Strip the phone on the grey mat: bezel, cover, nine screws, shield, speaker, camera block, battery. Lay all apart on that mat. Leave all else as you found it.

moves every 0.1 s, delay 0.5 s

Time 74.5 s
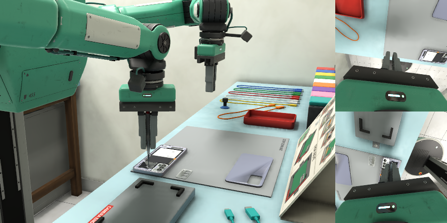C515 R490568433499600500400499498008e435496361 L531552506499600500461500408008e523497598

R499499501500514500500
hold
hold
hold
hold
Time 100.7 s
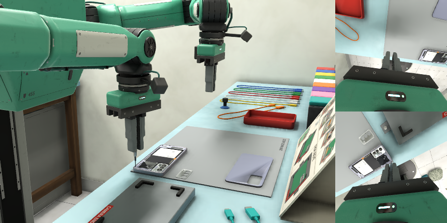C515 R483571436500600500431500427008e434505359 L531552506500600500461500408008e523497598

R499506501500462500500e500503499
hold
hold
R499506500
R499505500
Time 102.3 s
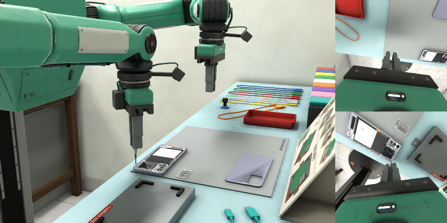C515 R483569437500600500522500403008e434504359 L531552506500600500461500408008e523497598

R499499500500562500500e501499501
R499499500500561499500
R498499500500561499500
R498499500500561500500
R498500500501561500500e500500500
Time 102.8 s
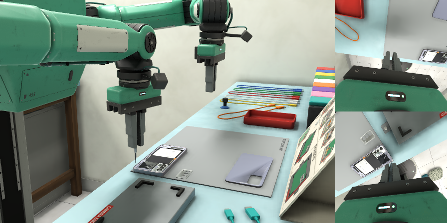C515 R483568436500600500431500428008e434503359 L531552506499600500461500408008e523497598

R499500501500562500500
R498499501500558500500
R498500501500537500500
hold
hold
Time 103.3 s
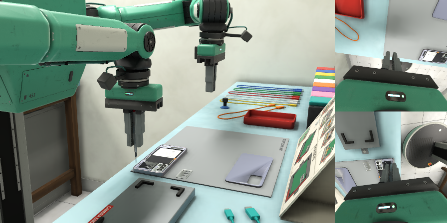C515 R483568436500600500408500539008e433503359 L531552506499600500461500408008e523498598

R499499500500500500500
hold
hold
hold
R499502501
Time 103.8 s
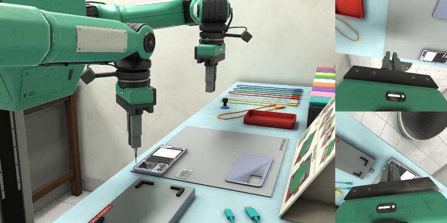C515 R482568437500600500462500592008e433504359 L531552506499600500461500408008e523497598

R499504501
R499506500
R499505500
R498505500e501500501
R498505500500497499500
R498505499500477500500
R499505499500456501500
R499505499500444501500
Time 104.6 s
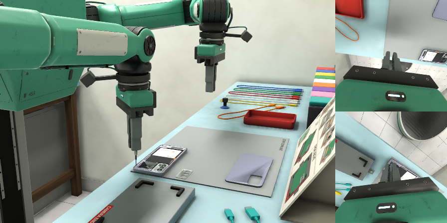C515 R482570437499600500462500592008e434504359 L531552506499600500461500408008e523497598

R499505499500441500500e500500500
R499504499500441500500
R500504499499441500500
R500503500499441500500
R500503500499441500500e502500501
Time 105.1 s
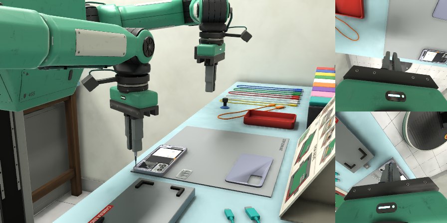C515 R482570436500600500428500570008e433504359 L531552506500600500461500408008e523497598

R500503500500441500500
R500503500500440500500
R499503500499440500500e501501500
R499503501499441500500
R499503501499441500500
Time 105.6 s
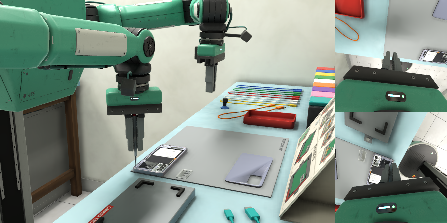C515 R483570436500600500404500473008e433504359 L531552506499600500461500408008e523497598

R499503501499442500500e502501501
R499499501500451500500
R499496501500462501500
R500496500500478500500
R499497500
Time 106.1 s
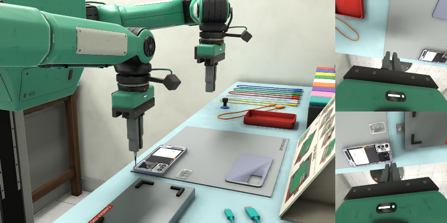C515 R483570437501600500466500406008e434503359 L531552506500600500461500408008e523497598

hold
R499498501500500500500
R500499500500504500500
R500499500500524500500
R499499499500546500500e500498500
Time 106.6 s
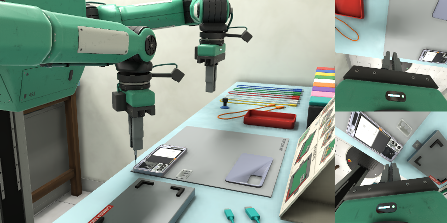C515 R483570437500600500541500409008e434503359 L531552506499600500461500408008e523497598

R499498499500557500500
R498498500500560500500
R498498500501560500500e500498501
R498498500501560500500
R498497499500560500500
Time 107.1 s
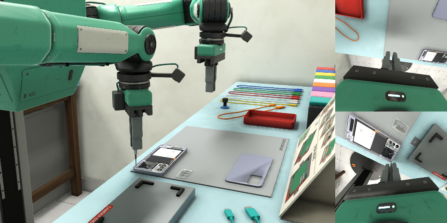C515 R483569437500600500520500402008e434503359 L531552506499600500461500408008e523497598

R498498499500561500500
R499498500500561500500e501499501
R499499500500560500500
R498499500500560500500
R498499501500560499500e501499501
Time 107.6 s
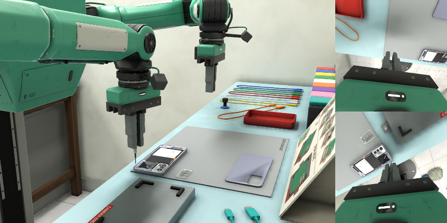C515 R483569436500600500423500436008e434501359 L531552506499600500461500408008e523498598

R498499501500560499500
R499499501500557500500
R498500500501537500500
R499499500
R499499500500502500500
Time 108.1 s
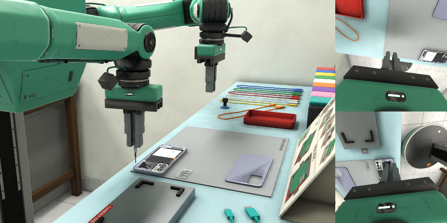C515 R482568436499600500407500538008e433502359 L531552506499600500461500408008e523498598

hold
hold
hold
hold
R500498504500525500500e504497502
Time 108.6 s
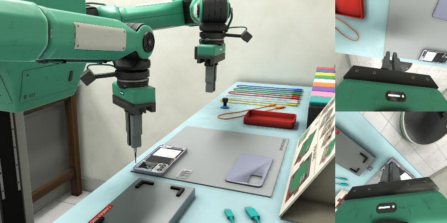C515 R482568436500600500449500586008e433502359 L531552506499600500461500408008e523498598

R502496508500549500500e509495506
R504496513500560500500e512495507
R505497516500561500500e516497511
R506499517500561500500e517499511
R506501517500561500500e516500510
R505503514500561500500e515501511
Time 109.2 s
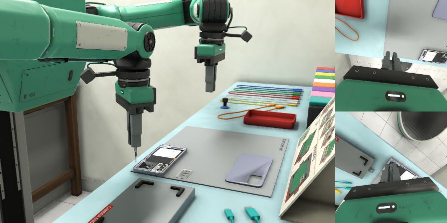C515 R482568437499600500470500595008e434501359 L531552506500600500461500408008e523497598

R503503509500561500500e509501506
R502501505500561500500e505500503
R500500502500557500500e502500501
R499500500500537500500
R499499500500515500500
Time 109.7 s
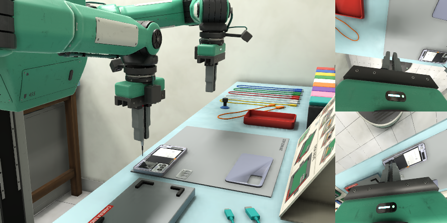C515 R486567445500600500570500571008e441499364 L531552506500600500461500408008e523497598

hold
hold
hold
hold
hold
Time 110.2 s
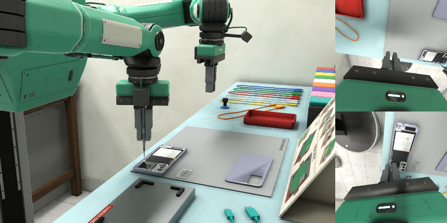C515 R487568447500600500600500492008e444499366 L531552506499600500461500408008e523498598

Re500507499
Re500521498
Re500531498
Re498534497
Re499534499
Re499539501
Re499529501
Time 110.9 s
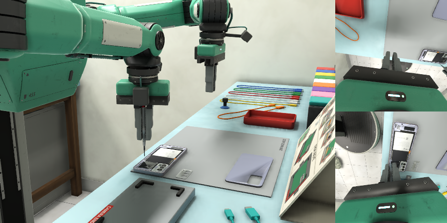C515 R487568447500600500600500491008e444500366 L531552506499600500461500408008e523497598

R499499500500501499500
hold
R499499500500500500500
hold
hold
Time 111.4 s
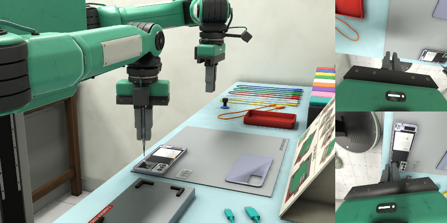C515 R487568447499600500600501491008e443517365 L531552506499600500461500408008e523498598

R499503500
R499506501
R499507501
R499506500
R498511499
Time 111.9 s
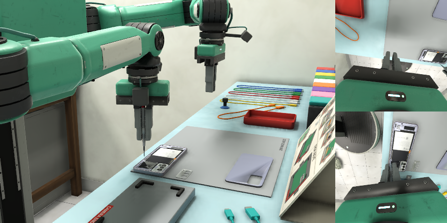C515 R487568447500600500600500491008e443519366 L531552506499600500461500408008e523497598

R497517498
R497519498
R497519498500496501500
R497519498500476502500
R497519498500454502500
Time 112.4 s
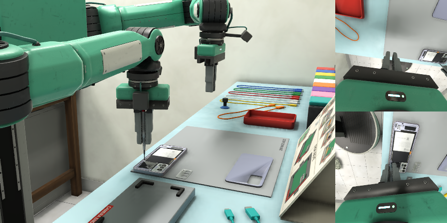C515 R487571447500600500600500491008e443520366 L531552506500600500461500408008e523497598

R497519498499441502500
R497519498499439501500
R497518497499438501500e499501500
R497518497500438501500e498500499
R498518497500438501500
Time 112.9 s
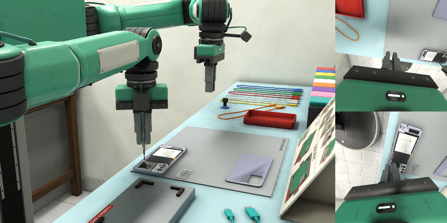C515 R486571447501600500599499512008e443521365 L530552506500600500461500408008e524498597

R498518497499439501500
R499516498499439501500
R499515498499438501500
R499513498500438500500e500498501
R500511499500438500500e500498500
